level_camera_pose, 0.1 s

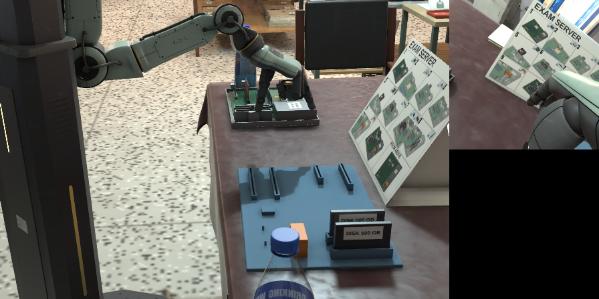R 141 500 1423, 7 100 3, 99 -7 -10, 79, tips 20 -11 148, 19 122 149, 8 52 90, -13 48 80. Base. Camera 1398, -1 40 92, 100 2 0
R535625606507600503599493490079t500500500i500500500m500500500r500500500 B500500500

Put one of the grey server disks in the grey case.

R538625594507600501599493490079
